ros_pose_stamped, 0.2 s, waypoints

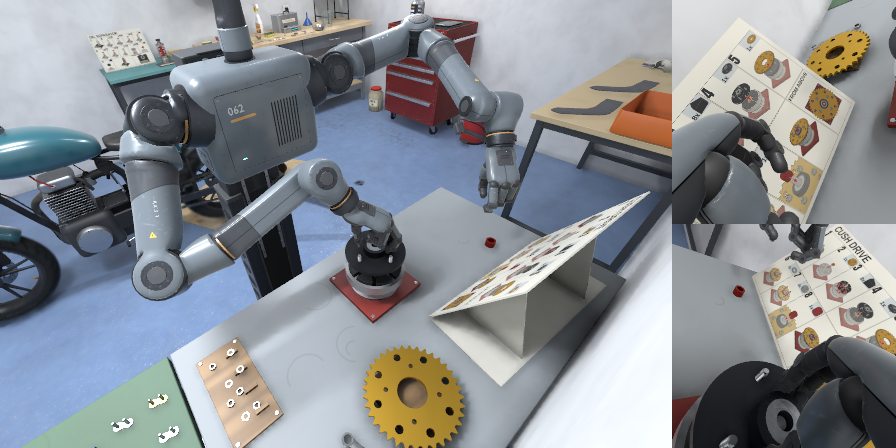R 409 76 147, 2 2 -100, 73 68 3, 45, tips 16 16 124, 26 77 125, 6 78 124, -13 42 56. L 516 348 183, -1 -1 -100, -76 65 0, 21, tips 17 -20 108, 26 -72 109, 6 -44 75, -13 -40 66. Base. Camera 780 -296 668, -61 44 -66, 62 78 -6
right_pose: {position: {x: 0.4088, y: 0.0760, z: 0.1467}, orientation: {x: 0.397, y: 0.918, z: 0.013, w: 0.005}}
right_gripper: {position: 0.0449}
right_thumb: {thumb_x: 0.0164, thumb_y: 0.0157, thumb_z: 0.1236}
right_index: {index_x: 0.0262, index_y: 0.0766, index_z: 0.1246}
right_middle: {middle_x: 0.0056, middle_y: 0.0776, middle_z: 0.1244}
right_ring: {ring_x: -0.0135, ring_y: 0.0420, ring_z: 0.0565}
left_pose: {position: {x: 0.5160, y: 0.3477, z: 0.1828}, orientation: {x: 0.420, y: -0.907, z: 0.001, w: 0.004}}
left_gripper: {position: 0.0209}
left_thumb: {thumb_x: 0.0169, thumb_y: -0.0204, thumb_z: 0.1079}
left_index: {index_x: 0.0262, index_y: -0.0716, index_z: 0.1089}
left_middle: {middle_x: 0.0056, middle_y: -0.0439, middle_z: 0.0746}
left_ring: {ring_x: -0.0131, ring_y: -0.0402, ring_z: 0.0663}
base: {forward: 0.0000, left: 0.0000, turn_left: 0.000}

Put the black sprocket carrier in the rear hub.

right_pose: {position: {x: 0.4086, y: 0.0758, z: 0.1359}, orientation: {x: 0.397, y: 0.918, z: 0.013, w: 0.005}}
right_gripper: {position: 0.0305}
right_thumb: {thumb_x: 0.0214, thumb_y: 0.0547, thumb_z: 0.1115}
right_index: {index_x: 0.0243, index_y: 0.0563, index_z: 0.1197}
right_middle: {middle_x: 0.0056, middle_y: 0.0568, middle_z: 0.1174}
right_ring: {ring_x: -0.0134, ring_y: 0.0421, ring_z: 0.0564}
left_pose: {position: {x: 0.5156, y: 0.3474, z: 0.1831}, orientation: {x: 0.420, y: -0.907, z: 0.001, w: 0.004}}
left_gripper: {position: 0.0210}
left_thumb: {thumb_x: 0.0170, thumb_y: -0.0203, thumb_z: 0.1079}
left_index: {index_x: 0.0257, index_y: -0.0717, index_z: 0.1088}
left_middle: {middle_x: 0.0056, middle_y: -0.0439, middle_z: 0.0747}
left_ring: {ring_x: -0.0132, ring_y: -0.0402, ring_z: 0.0663}
